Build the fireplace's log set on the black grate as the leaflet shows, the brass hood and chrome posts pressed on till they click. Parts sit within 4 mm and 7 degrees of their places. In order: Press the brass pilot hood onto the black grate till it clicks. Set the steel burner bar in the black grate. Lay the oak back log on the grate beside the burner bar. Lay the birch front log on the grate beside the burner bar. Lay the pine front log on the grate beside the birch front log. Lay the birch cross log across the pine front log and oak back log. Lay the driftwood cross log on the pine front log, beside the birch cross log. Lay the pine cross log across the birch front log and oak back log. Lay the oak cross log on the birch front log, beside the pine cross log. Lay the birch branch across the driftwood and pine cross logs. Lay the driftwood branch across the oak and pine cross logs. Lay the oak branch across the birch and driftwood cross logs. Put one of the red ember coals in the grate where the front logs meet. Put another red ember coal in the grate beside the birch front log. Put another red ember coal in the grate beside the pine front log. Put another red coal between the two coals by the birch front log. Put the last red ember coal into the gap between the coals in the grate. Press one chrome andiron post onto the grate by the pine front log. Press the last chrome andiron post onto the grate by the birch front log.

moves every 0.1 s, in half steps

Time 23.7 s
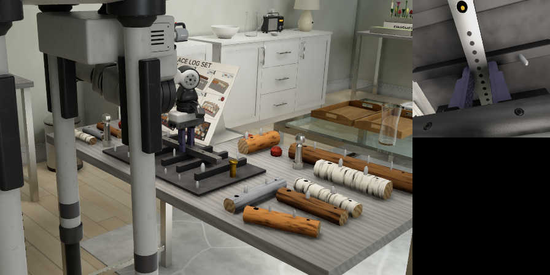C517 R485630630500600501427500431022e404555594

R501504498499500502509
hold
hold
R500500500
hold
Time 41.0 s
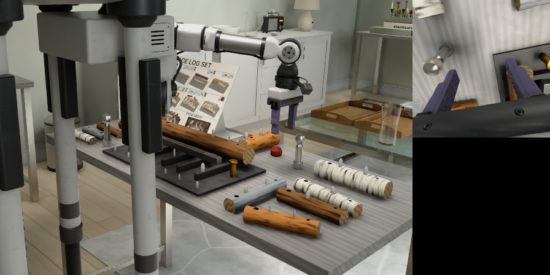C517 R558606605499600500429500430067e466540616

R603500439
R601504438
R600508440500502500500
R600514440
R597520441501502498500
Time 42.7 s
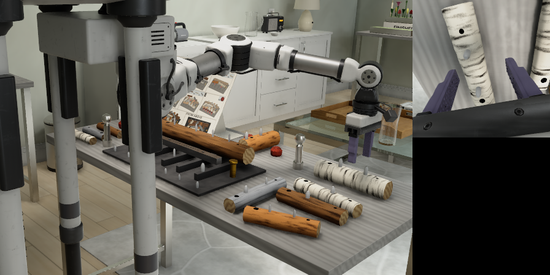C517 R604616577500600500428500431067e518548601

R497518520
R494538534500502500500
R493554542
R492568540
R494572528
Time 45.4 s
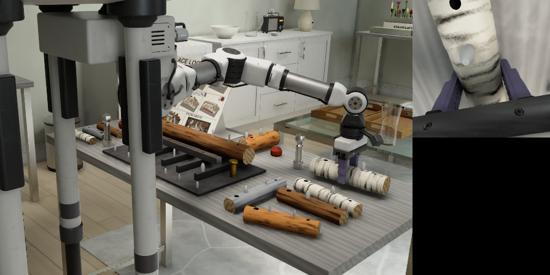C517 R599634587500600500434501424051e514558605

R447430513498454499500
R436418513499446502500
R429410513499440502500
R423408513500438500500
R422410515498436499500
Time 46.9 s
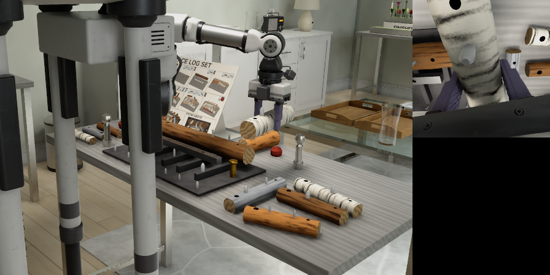C517 R541600598500600500584500445051e454533613

R411498517500426500500
R413500518500426500500
R413502518499428502500
R413506518499428502500e411506468
R411508517499428502500e411528470
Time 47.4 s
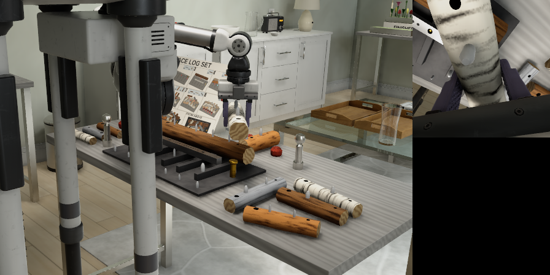C517 R519601602500600500600500506051e431532606

R414514516500428500500
R420514516500432500500
R432514512500442500500
R445510510499454502500
R463508508499470502500
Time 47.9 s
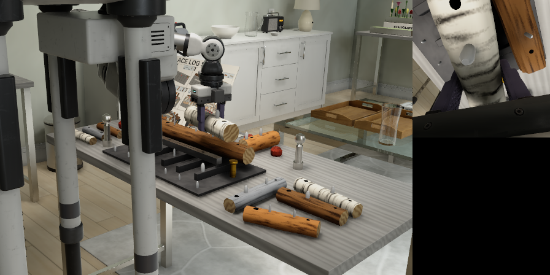C517 R502605606500600500584500554051e413534596

R477504505500482500500
R489500500500492500500
hold
hold
hold
hold
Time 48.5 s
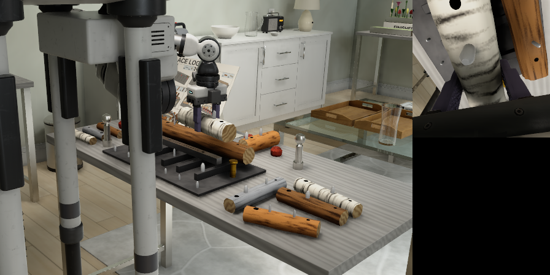C517 R500605606500600500581500558051e411533594

R492508499
R482520498
R464540494
R452554491
R450562491e458534474
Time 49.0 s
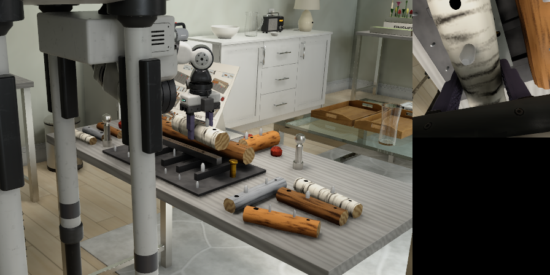C517 R494613605500600500581500558051e406537591

R458556491e465534479
R472540494
R486524497
R496510501
hold
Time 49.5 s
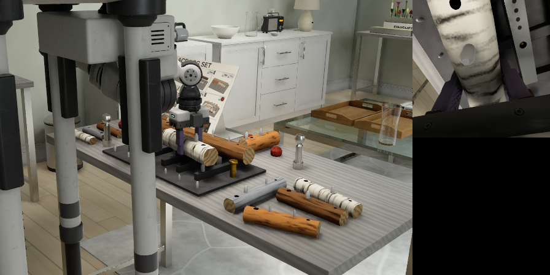C517 R488622604500600500581500558051e401542588

R500498500
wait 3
R500500500
R501504498
R501508498502500501500
R501510498
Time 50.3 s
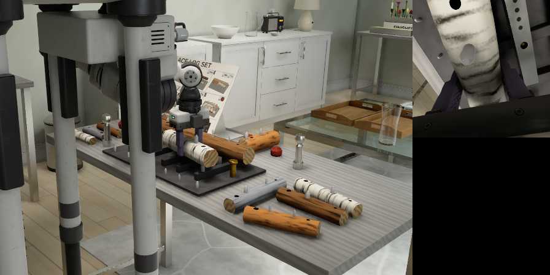C517 R488623603500600500581500558051e401542589

R500510500
R500510500
R499510502
R500510500
R500510500
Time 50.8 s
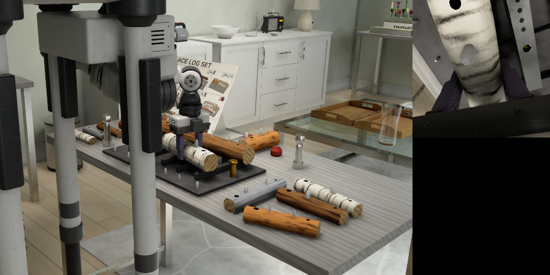C517 R488626604500600500581500558051e401544589

R500510500
R500510500
R498508499
R498508499
R500508500
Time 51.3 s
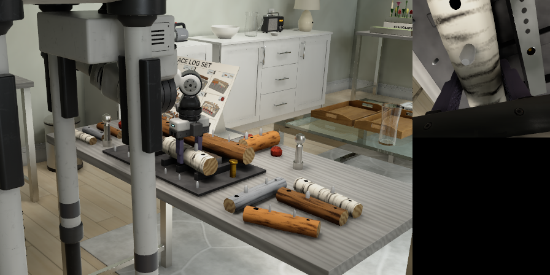C517 R488629603500600500581500558051e402545590

hold
hold
R500498500
hold
R500498500500500500500
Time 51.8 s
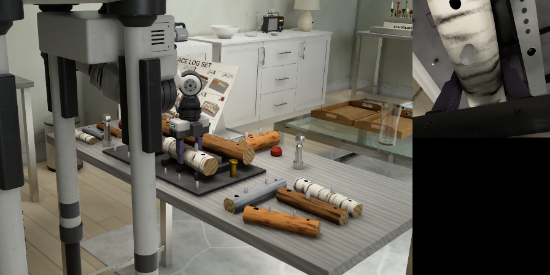C517 R488629603500600500581500558051e402545590

hold
hold
hold
R500500500502500501510
R500500500502500501508
hold
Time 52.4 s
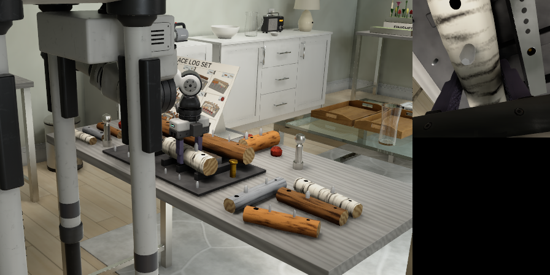C517 R488629603500600500581500558051e402545590

hold
hold
hold
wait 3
R500492500
R500480500497500501500
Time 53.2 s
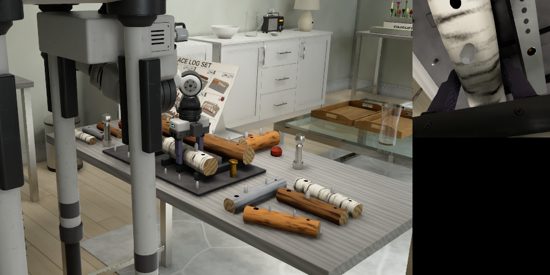C517 R488629603500600501581500558059e402545590

R500458500
R503440503498502499500
R511428510500506500500
R520424520500514500500
R536434536500526500500
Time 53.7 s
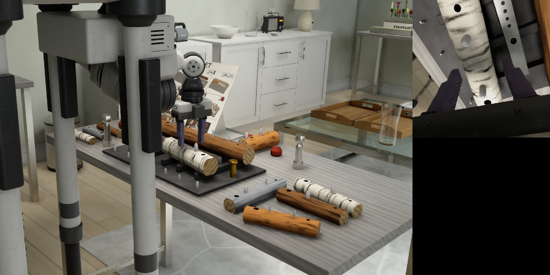C517 R490614605500600500584501554059e403538589

R549450552500536500500
R565470568500546500500
R575484580500552500500
R582496587500556500500
R583498587501558498508
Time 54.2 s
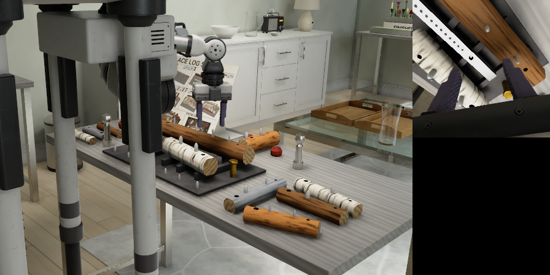C517 R505607622499600499598501518059e418538602

R583500587501560498500
R582500587501560498500
R582504587502560501500
R582506587503558499500
R579518583503556499500
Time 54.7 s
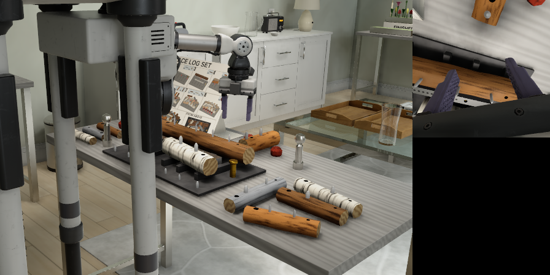C517 R526607644499600499594500467067e441544613

R574530579503554499500
R567546573502550501500
R561554566503544499500
R550556556503536499500
R538550543503528499500
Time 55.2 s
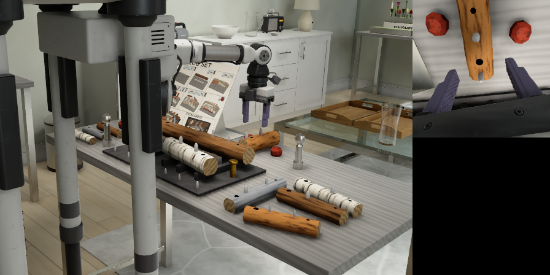C517 R542618661500600499574499433067e463553618

R525538530502518501500
R515524518502512501500
R507510509
hold
hold
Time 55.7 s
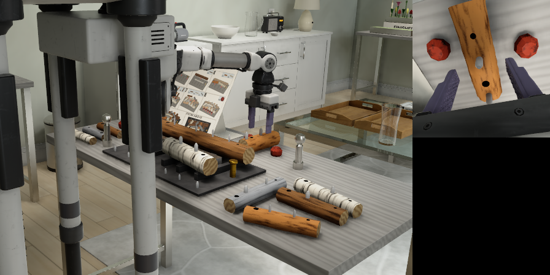C517 R546623665499600500567500426067e469557618

hold
hold
R497510501
R497524501499500497500
R498546499
R498558499
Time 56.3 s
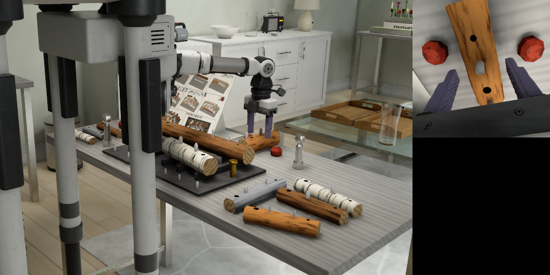C517 R545629665501600499567499426067e468559618

R498558499
R500550500
R500532500
R500518500
hold
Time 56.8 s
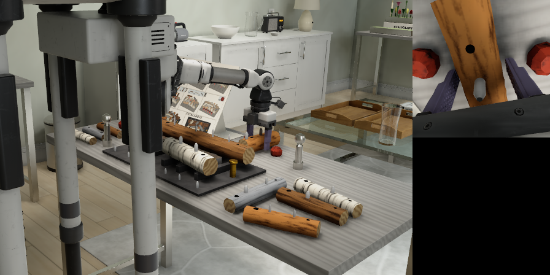C517 R545638665501600499567499426067e469564618

hold
R501500498502500501460
R500500500502500501460
R500500500500500500460
hold
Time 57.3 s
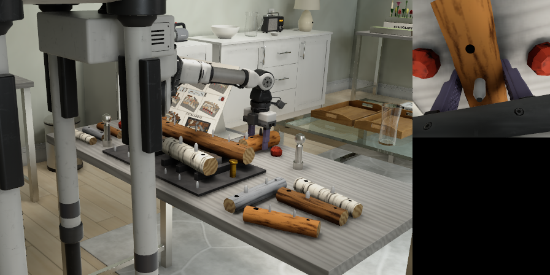C517 R545638665500600500567500426051e469564618

R501500498500500500460
R500500500500500500490
R500500500500498500490
R500500500500498500490
R500500500500500500500
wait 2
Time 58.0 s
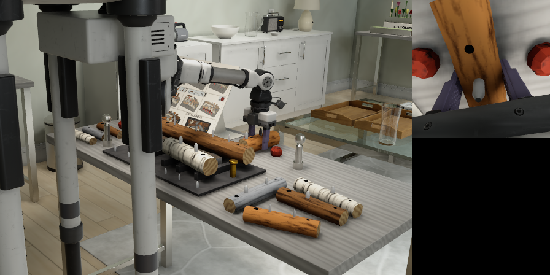C517 R545638665500600500567500426051e469564618

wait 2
R496492499500502500500
R493482495499504502500
R484464492499510502500
R477446487500514500500
R467426484500520500500
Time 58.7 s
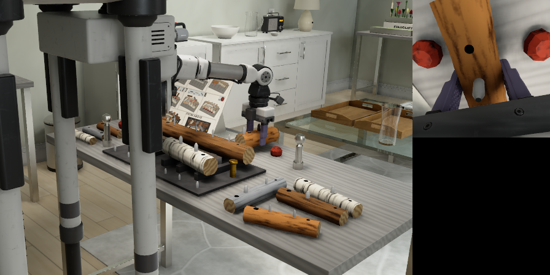C517 R543632663500600500563500422051e465561618

R460410481500524500500
R455400478498528499500e444456495
R451398476498530499500
R450404474498532499500
R444414472499536502500
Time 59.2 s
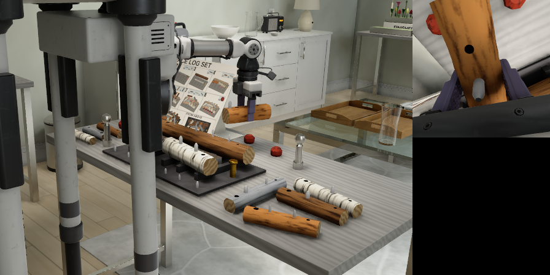C517 R531609658500600500542500409051e451549616

R434430466499542502500
R422446462499548502500
R412468456498554499500
R405484451498560499500
R399498449497564501500
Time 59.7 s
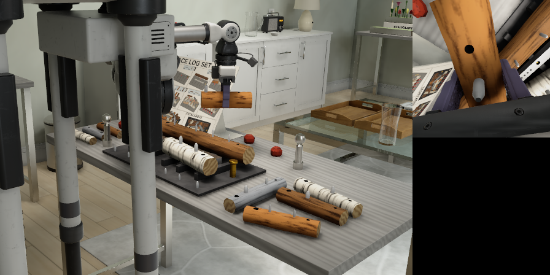C517 R512597648500600500501500400051e430544609

R397504448497564501500
R400512452497562501500
R408516454498558499500
R422518462498550499500
R439518468498538499500
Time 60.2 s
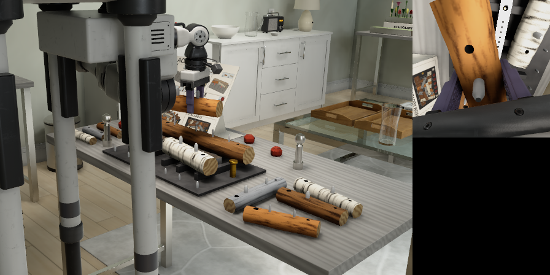C517 R489600636500600500452500412051e408548596

R459512479499526502500
R475508487499516502500
hold
R496502499
hold
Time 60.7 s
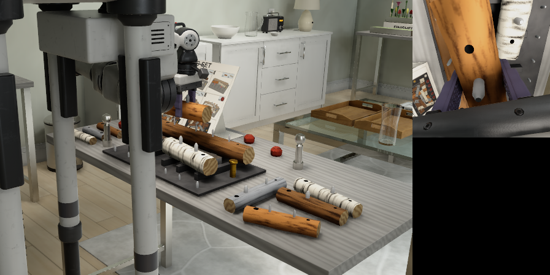C517 R483602633499600500441499419051e403549592

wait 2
B499502500
B495508500
B489518500
B482527500
B478534500
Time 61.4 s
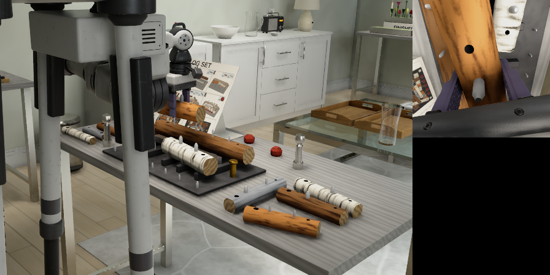C517 R476602635499600500441499419051e396549594

B475538500
B475539500
B477537500
B480532500
B485524499
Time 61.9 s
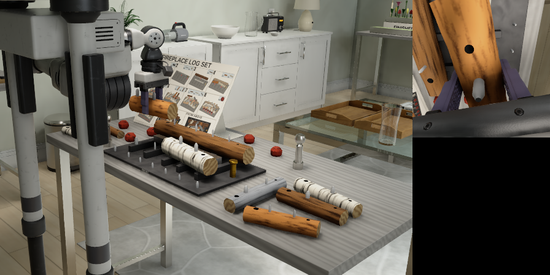C517 R455602641500600500441499419051e375549599

B490515499
hold
R503498499500500500500
hold
hold
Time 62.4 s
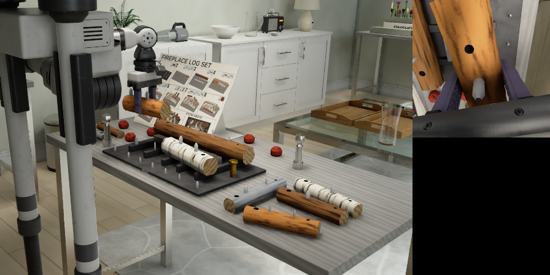C517 R451602641500600500441499419051e371549600

hold
R504502501
R510504501
R516508504
R520510505
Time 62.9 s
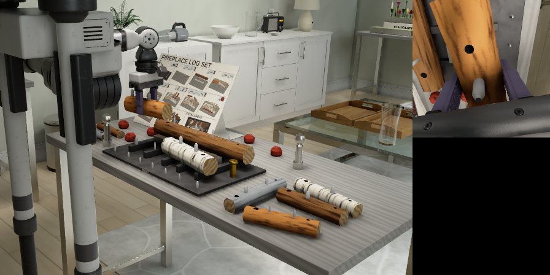C517 R453603642500600500441499419051e372550602

R521510506
R520510505
R516508504
R512506502
hold
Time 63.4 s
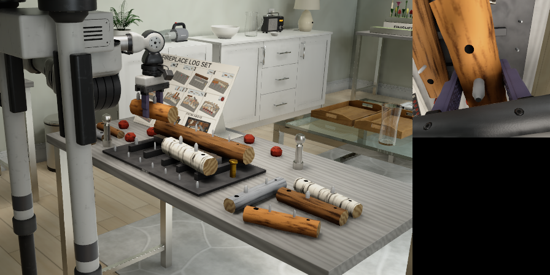C517 R457606643500600499441499419051e375551605

R504500501
hold
hold
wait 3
R501500498
hold
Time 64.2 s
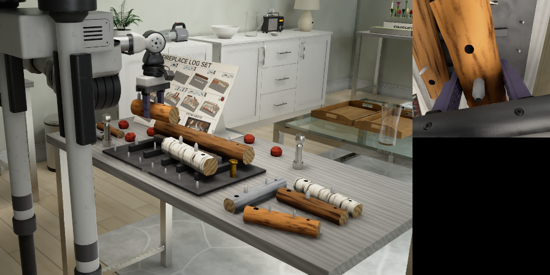C517 R457606643500600500441499419051e376551605

hold
hold
R494506498
R488518498503500499500
R478540496
R470556496
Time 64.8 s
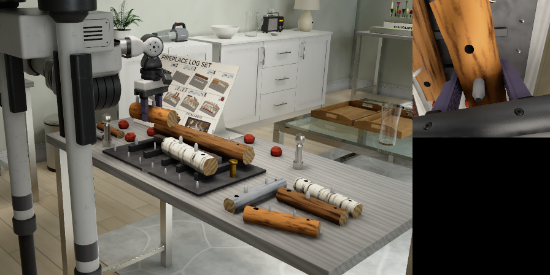C517 R455610642500600501441501419051e374553603

R470562496
R473556497500498500500
R484538498
R492522499
R498508499
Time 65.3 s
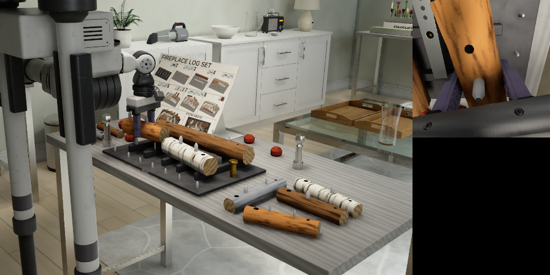C517 R450622642500600501442501419051e370559600

hold
hold
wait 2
R502500501497502501500
R503504499
R503508499
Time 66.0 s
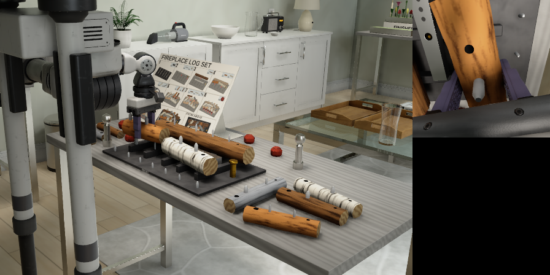C517 R450623642500600500441499419051e370559601

R500510500
R499510502
R500512500
R500512500
R498510499
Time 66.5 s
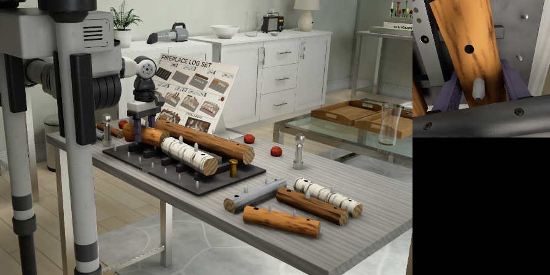C517 R451626642500600500441500419051e370561601

R498510499
R498510499
R500512500
R500510500
R500512500
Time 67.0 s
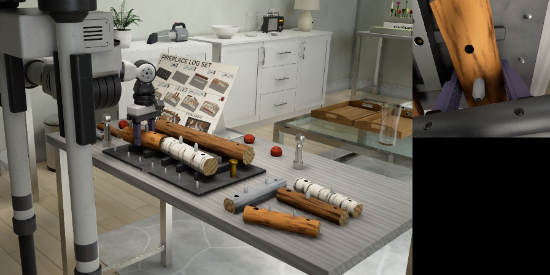C517 R450629642500600500441499419051e370562601

R500508500
hold
hold
R501506498499500502510
R501504498499500502508
hold
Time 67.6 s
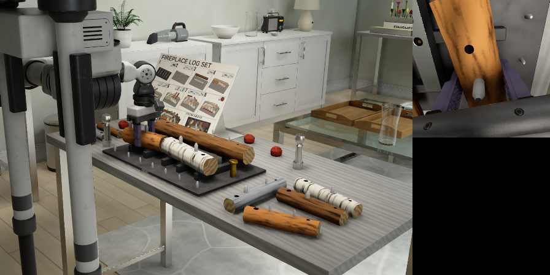C517 R450629642500600500441500419057e370562601

hold
hold
hold
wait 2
R500490500
R500478500503500499500
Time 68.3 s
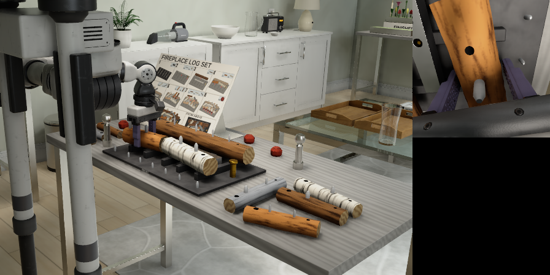C517 R450628642500600500441499419059e370562601

R503458499
R509444493
R525434483500502500500
R541434470498504499500e518474515
R561442454498506499500e531476526
